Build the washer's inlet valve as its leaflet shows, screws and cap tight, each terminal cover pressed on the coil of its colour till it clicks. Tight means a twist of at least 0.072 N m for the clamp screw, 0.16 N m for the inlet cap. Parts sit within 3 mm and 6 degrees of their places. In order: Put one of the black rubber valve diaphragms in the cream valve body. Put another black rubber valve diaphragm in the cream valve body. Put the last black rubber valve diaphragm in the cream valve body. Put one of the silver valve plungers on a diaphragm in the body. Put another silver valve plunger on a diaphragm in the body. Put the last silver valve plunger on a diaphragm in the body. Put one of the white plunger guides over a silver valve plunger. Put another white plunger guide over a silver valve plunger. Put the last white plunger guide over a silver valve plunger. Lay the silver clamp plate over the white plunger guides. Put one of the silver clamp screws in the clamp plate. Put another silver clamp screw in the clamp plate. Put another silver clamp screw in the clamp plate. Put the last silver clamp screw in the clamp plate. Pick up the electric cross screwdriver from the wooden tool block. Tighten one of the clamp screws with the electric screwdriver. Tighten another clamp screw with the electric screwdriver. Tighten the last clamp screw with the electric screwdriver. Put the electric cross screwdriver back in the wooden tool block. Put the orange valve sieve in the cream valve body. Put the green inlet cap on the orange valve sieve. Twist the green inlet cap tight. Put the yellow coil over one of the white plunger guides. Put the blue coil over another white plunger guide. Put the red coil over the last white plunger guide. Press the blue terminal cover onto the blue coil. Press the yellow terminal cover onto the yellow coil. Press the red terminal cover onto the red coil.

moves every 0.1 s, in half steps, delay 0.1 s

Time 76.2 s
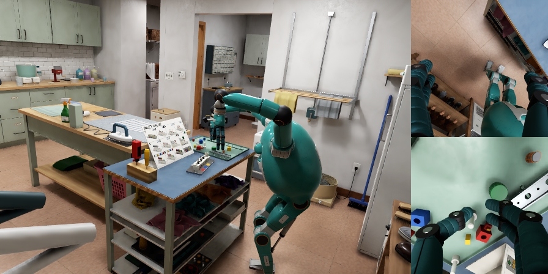C517 R528667800499600498526498404017t500482645i512516646m488516647e601601812 L524607590500600500482500598126t500575645i512426647m488426647e594562567

R528506624503532500500
R526506618503528500500
R524506611503526500500
R522506597503520500500e497502503
R518504578503516500500
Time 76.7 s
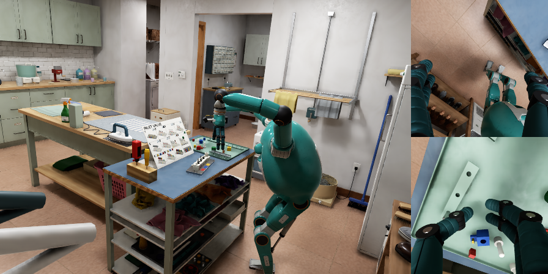C517 R535669832499600499499499400017t500482645i512516646m488516647e607603815 L524607590500600500482500598126t500575645i512426647m488426647e594562567

R510500546
R504502516501504499500
hold
hold
hold
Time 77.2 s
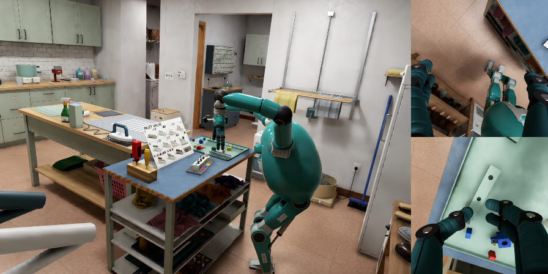C517 R536669841500600500493500400017t500482645i512516646m488516647e606603815 L524607590500600500482500598126t500575645i512426647m488426647e594562567

hold
B504498500
B515493499
B527488499
B532486499
B526489499
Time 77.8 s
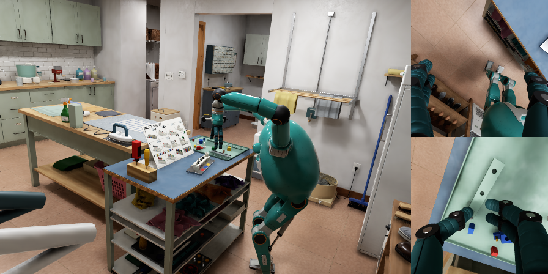C517 R532668844499600500493500400017t500482645i512516646m488516647e602603818 L520607593500600500482500598126t500575645i512426647m488426647e588562570

hold
hold
hold
hold
hold
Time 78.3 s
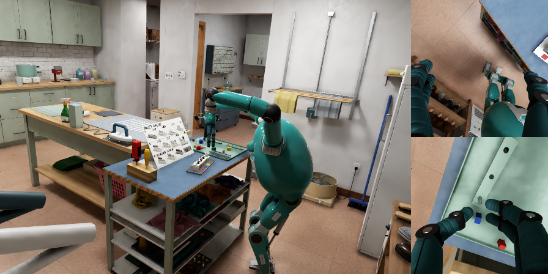C517 R526668848499600500493500400017t500482645i512516646m488516647e596603822 L513607597500600500482500598126t500575645i512426647m488426647e582562575

hold
hold
hold
hold
hold
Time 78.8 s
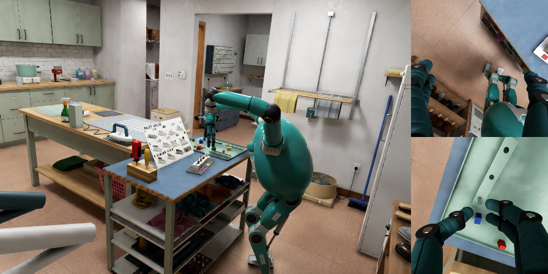C517 R526669848500600500493500400017t500482645i512516646m488516647e596603822 L513607598500600500482500598126t500575645i512426647m488426647e582562574

R501522501
R503542500
R503550500
R500546500
R500540500
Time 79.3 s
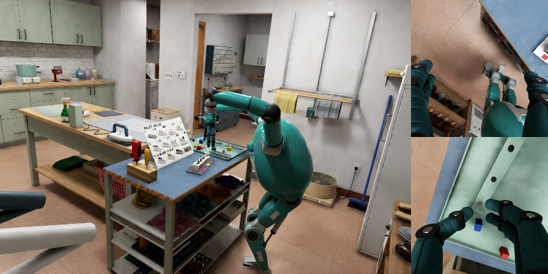C517 R526676848500600500493500400017t500482645i512516646m488516647e595605822 L513607598500600500482500598126t500575645i512426647m488426647e582562574

R500530500
R501516501
hold
hold
hold
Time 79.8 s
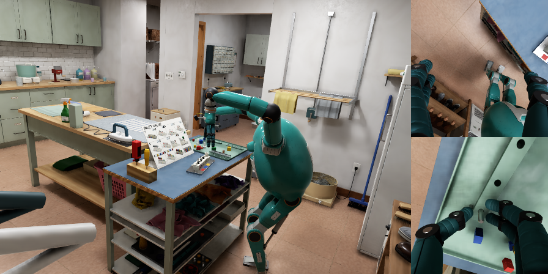C517 R526683849500600500493500400017t500482645i512516646m488516647e595608822 L513607598500600500482500598126t500575645i512426647m488426647e582562574

Rt500509500i500507500m500492500
hold
hold
hold
Rm500496499
Rt500502500m500495499
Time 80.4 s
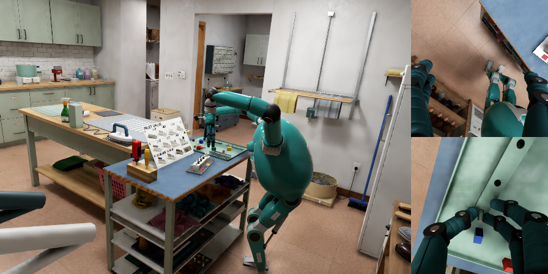C517 R526683848500600500493500400009t500490646i512523646m488510647e595608822 L512607598500600500482500598126t500575645i512426647m488426647e582562574

Rt500503499m500493498
Rm500492498
Rt500504498m500492497
hold
hold
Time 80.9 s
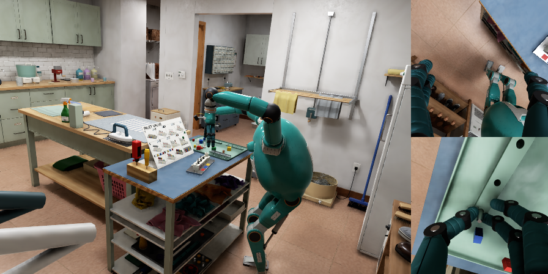C517 R526683848500600500493500400008t500490646i512523646m488508647e595608822 L512607598500600500482500598126t500575645i512426647m488426647e582562574

R500490500
R500480500
R500472500
R500466497
R496456479500494500500
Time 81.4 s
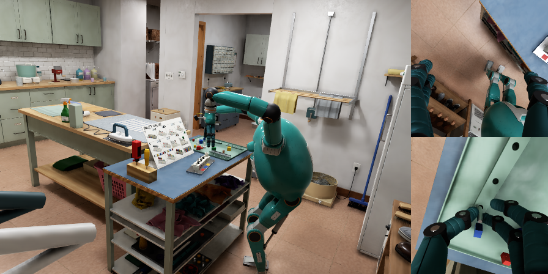C517 R526678848500600500493500400008t500490646i512523646m488508647e595607822 L513607598500600500482500598126t500575645i512426647m488426647e582562574

R494452453499488499500
R490462419499480499500
R487476389500474500500e510478499
R483486374500468500500e500482497 Le500500500
R483486371497466500500e489488494
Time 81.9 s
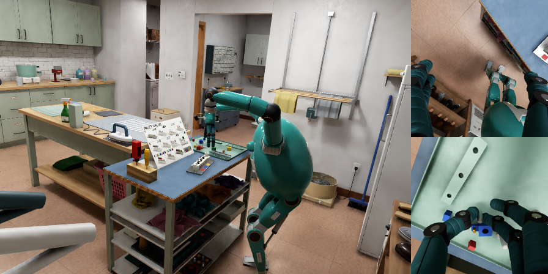C517 R524668829499600500510500400008t500491646i512523646m488508647e598602823 L513606598500600500482500598126t500575645i512426647m488426647e582561574

R486494371499466499500e476498492
R483482371499464501500
R484488369499462499500
R484488369499462499500
R483486371499462499500
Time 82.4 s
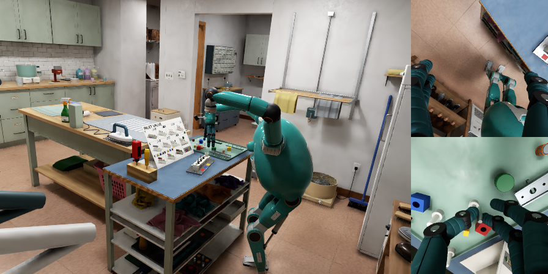C517 R520665794500600500542500409008t500491646i512523646m488508647e592600820 L513607598500600500482500598126t500575645i512426647m488426647e582562574

R484488372499462499500e439496470
R483488371499462501500
R483486371499462501500
R483486371500462500500
R483488371499462499500e423496435
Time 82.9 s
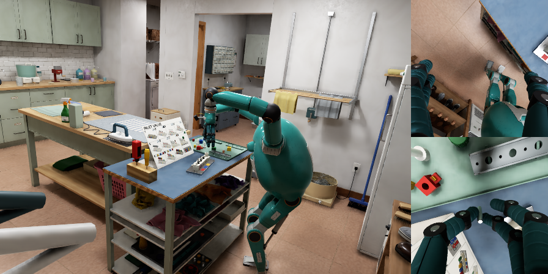C517 R516662759500600500571500430008t500491646i512523646m488508647e574600811 L513607598500600500482500598126t500575645i512426647m488426647e582562574

R483488371499464499500
R486486374499466501500
R487488384499470501500
R486488392499474501500
R487496408500480500500e457496428
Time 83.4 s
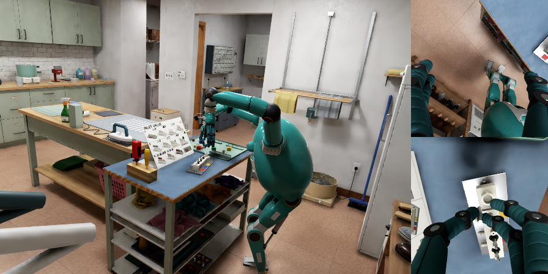C517 R512658725500600499590500456008t500491646i512523646m488508647e555600791 L512607598500600500482500598126t500575645i512426647m488426647e582562574

R490502425500484500500
R493516449500488500500
R497526470499492501500
R500520489
R500506497
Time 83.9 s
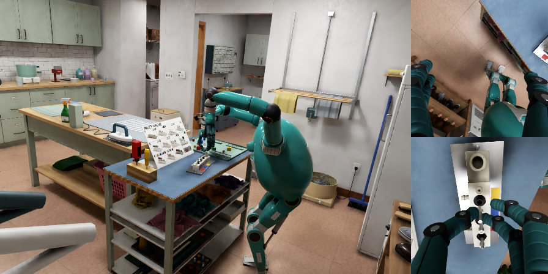C517 R511662710500600500594500467008t500491646i512523646m488508647e546602777 L512607598500600500482500598126t500575645i512426647m488426647e582562574

hold
hold
R500514503489500494500
R498526504481500488500
R498528504485500490500
R500522503493500496500
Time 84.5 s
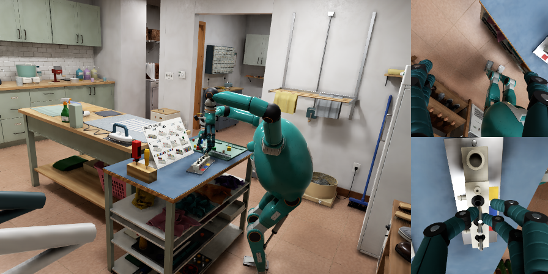C517 R511665710504600492594493467008t500491646i512523646m488508647e547606779 L513607598500600500482500598126t500575645i512426647m488426647e582562574

R501512499
R501504499
hold
hold
hold
R499504499506500503500
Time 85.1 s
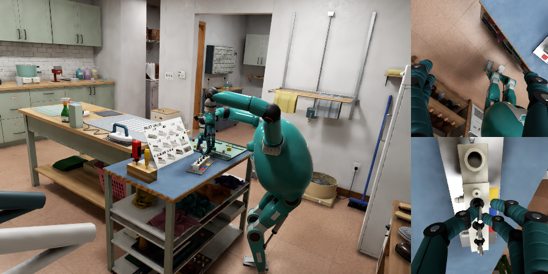C517 R511668710506599489594490467008t500491646i512523646m488508647e547608780 L512607598500600500482500598126t500575645i512426647m488426647e582562574

R499506499511500506500
R499508499508500506500
R500510500
R500510500
R500510500
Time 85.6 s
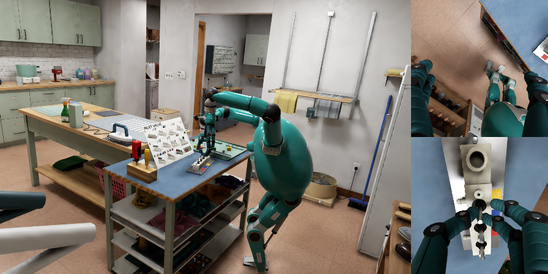C517 R511669710503600494594495467008t500491646i512523646m488508647e546608779 L513607598500600500482500598126t500575645i512426647m488426647e582562574

R500508500
R500508500
hold
R500502500
hold
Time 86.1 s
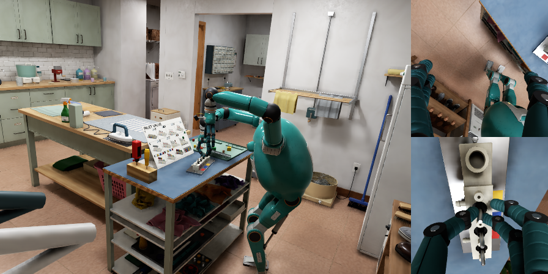C517 R511671710503600494594495467008t500491646i512523646m488508647e546609779 L512607598500600500482500598126t500575645i512426647m488426647e582562574

hold
Rt500483499m500513500
Rt500487497m500510498
Rt500487497m500510498
Rt500495500m500507500
Rt500500502m500503501
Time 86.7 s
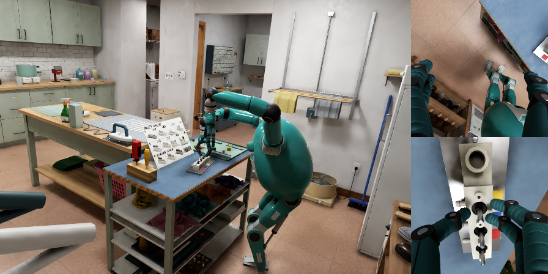C517 R511671710503600494594495467025t500478643i512523646m488517645e546609779 L512607598500600500482500598126t500575645i512426647m488426647e582562574

Rt500503502
hold
hold
hold
hold
R500476500t500499500i500498500m500501500
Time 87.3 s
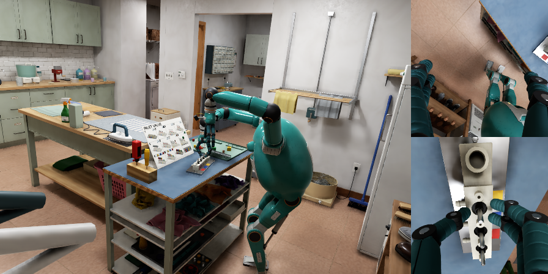C517 R511671710503600494594495467025t500479645i512523646m488520646e546609779 L512607598500600500482500598126t500575645i512426647m488426647e582562574

R498452507501502499500e504468502
R496448539501508501500
R493464580501514501500
R491482607500520500500
R489494620501522499500
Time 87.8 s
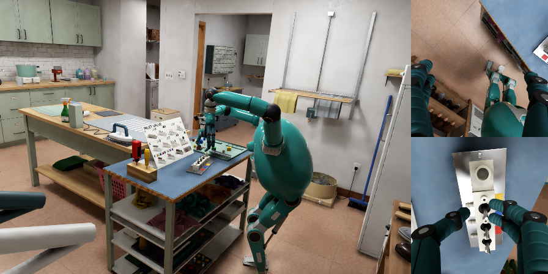C517 R510662719502600495592496461026t500478645i512521646m488521646e550604784 L513607597500600500482500598126t500575645i512426647m488426647e582562574

R488498624503524500500e550494568
R488500624503526500500e552490561
R488498624503526500500e551494554
R488498624503528500500e549494547
R488502624503528500500
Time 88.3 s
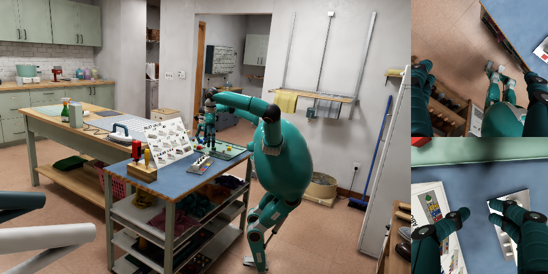C517 R506661752501600496581497442026t500478645i512521646m488521646e563602802 L513607598500600500482500598126t500575645i512426647m488426647e582562574

R488498624504528502500
R489500623503528500500
R489500623503526500500
R486500623503526500500e521496513
R488500621504524502500
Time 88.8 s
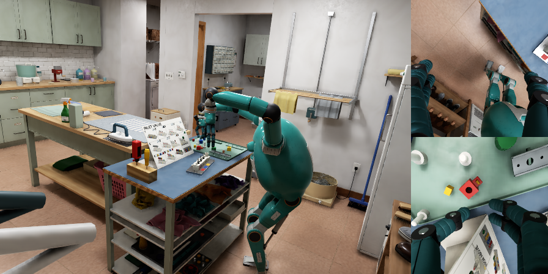C517 R502661785500600498563498423026t500478645i512521646m488521646e573603811 L513607598500600500482500598126t500575645i512426647m488426647e582562574

R488498610504522502500
R491504599503518500500
R492514582503514500500
R494528563503512500500
R496536537503508500500
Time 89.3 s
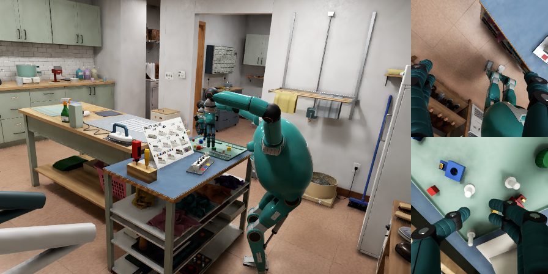C517 R499662813500600499548499412026t500478645i512521646m488521646e574604812 L512607598500600500482500598126t500575645i512426647m488426647e582562574

R498536516
R500524503500502500500
R500508500500502500500
hold
hold
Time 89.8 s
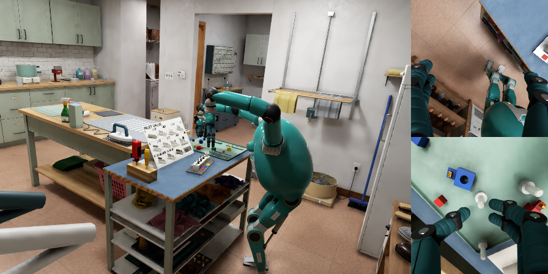C517 R499669818500600500544500410026t500478645i512521646m488521646e573608811 L513607598500600500482500598126t500575645i512426647m488426647e582562574

R499520499
R496540498
R496548498
R499542499e496510498
R500536500
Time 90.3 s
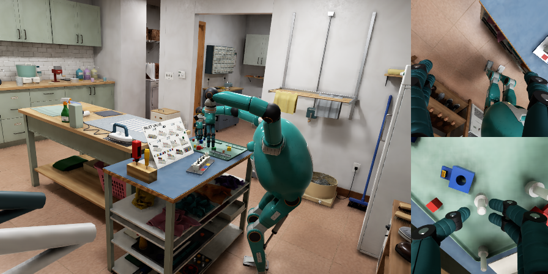C517 R498677818500600500544500410026t500478645i512521646m488521646e572611811 L512607598500600500482500598126t500575645i512426647m488426647e582562574

R500526500
R500516500
hold
hold
hold
Rt500511500i500488500m500489500
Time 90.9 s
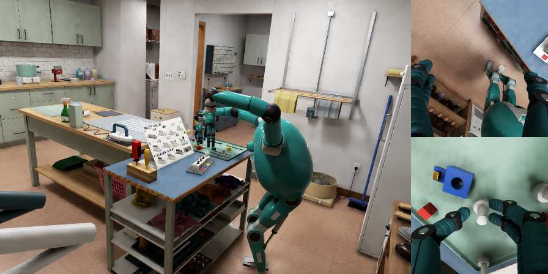C517 R498682818500600500544500410026t500478645i512521646m488521646e572613811 L513607598500600500482500598126t500575645i512426647m488426647e582562574

hold
hold
Rt500504500i500496500
hold
Rt500503501i500498500
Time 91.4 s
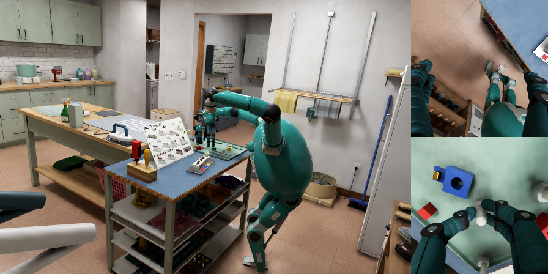C517 R498682818500600500544500410005t500488645i512511647m488511647e572613811 L513607598500600500482500598126t500575645i512426647m488426647e582562574

Rt500504500i500497499m500498500
Rt500505500i500496499m500497500
Rt500505499i500495499m500496500
Rt500505498i500494498m500496499
Rt500504496i500494497m500496498
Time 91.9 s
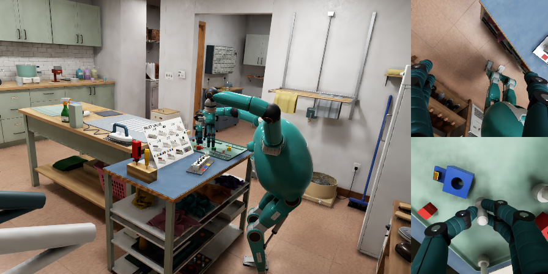C517 R498682818500600500544500410003t500490647i512510647m488510647e572613811 L513607598500600500482500598126t500575645i512426647m488426647e582562574

hold
R500496500
R500476497
R502452487499498501500
R504448452499492501500
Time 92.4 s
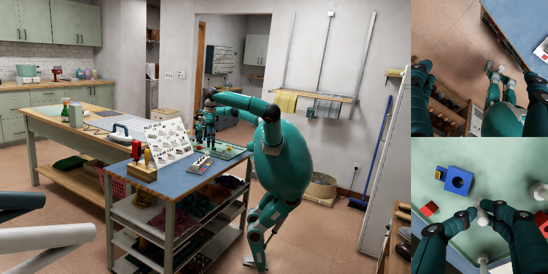C517 R498679817500600500544500410002t500489645i512509646m488509646e572612811 L512607598500600500482500598126t500575645i512426647m488426647e582562574

R508458415499488499500
R509468390499486499500
R511474380499484499500e495480494
R512478376499482499500e490482490
R514478375497482497500e482486484
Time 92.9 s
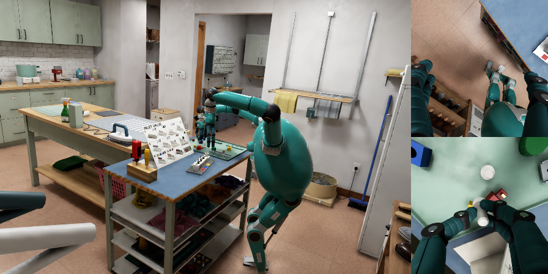C517 R501669792500600500555500416002t500489645i512509646m488509646e574606811 L512607598500600500482500598126t500575645i512426647m488426647e582562574

R514478375497480497500e474490478
R512478376497480497500e464494471
R511476377496480498500e463490466
R512476376497480500500
R512478376499480499500
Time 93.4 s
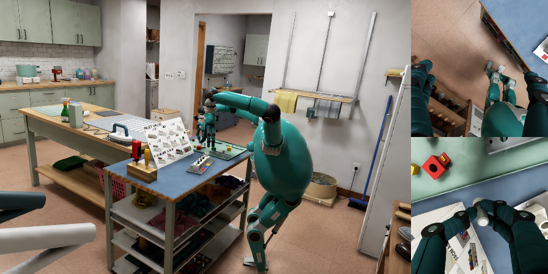C517 R504663762501600498568498427002t500489645i512509646m488509646e566603805 L512607598500600500482500598126t500575645i512426647m488426647e582562574

R512480376497480497500
R511476374497480497500e451486436
R511476377499482499500
R511478383500484500500
R511480391499486499500
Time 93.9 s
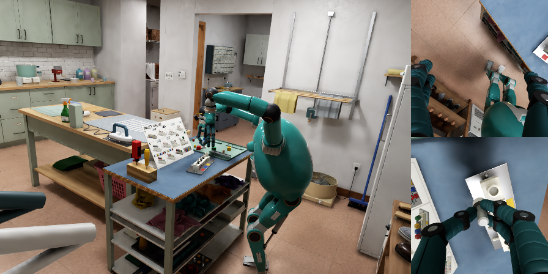C517 R508656725503600497581496441002t500489645i512509646m488509646e553600789 L512607598500600500482500598126t500575645i512426647m488426647e582562574

R510484406499488499500
R508486424497492500500e476488443
R504492455497496500500
R500496486
hold
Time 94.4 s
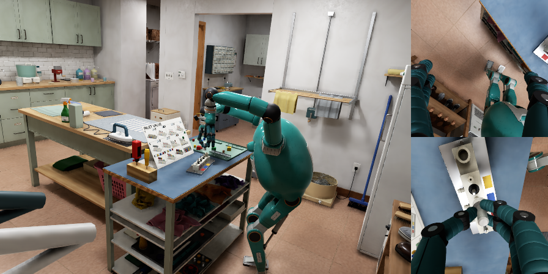C517 R511653706504600497585495448002t500489645i512509646m488509646e546598773 L513607598500600500482500598126t500575645i512426647m488426647e582562574

hold
B500500501
B503499511
B507497528
B511494545
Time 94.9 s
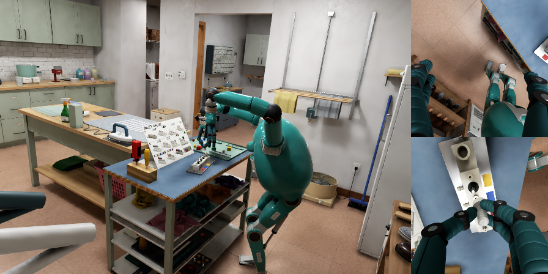C517 R510652704504600496586495450002t500489645i512509646m488509646e544598772 L514607595500600500480500598126t500575645i512426647m488426647e583562574

B514493554
B515493554
B512494545
B507497528
hold
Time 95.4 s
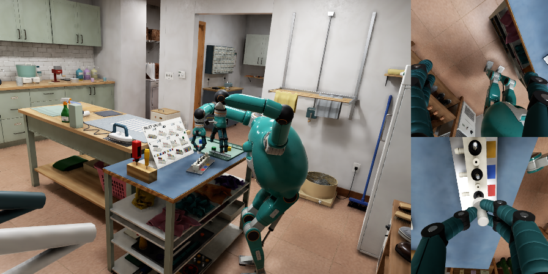C517 R502653688505600497593494465002t500489645i512509646m488509646e524598760 L524607582500600500464500593126t500575645i512426647m488426647e597562572

R504498500501500502500
hold
hold
hold
hold
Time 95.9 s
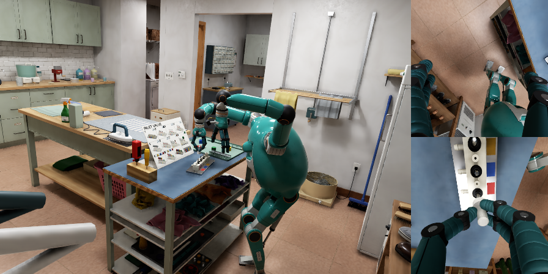C517 R502653686504600498594495466002t500489645i512509646m488509646e522598758 L526607580500600500462500593126t500575645i512426647m488426647e599562572

hold
R498520501498500497500
R494540501495500496500
R494550501495500496500
R497546502
R500540500
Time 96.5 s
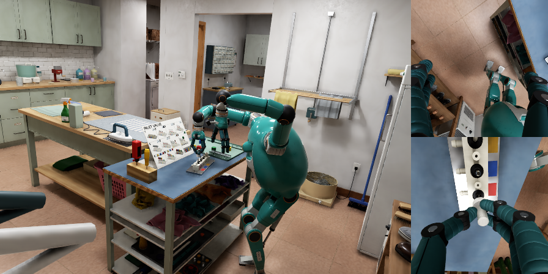C517 R501659686507600495594492467002t500489645i512509646m488509646e522602760 L526607580500600500462500593126t500575645i512426647m488426647e599562572

R502532499
R500518500
hold
hold
hold
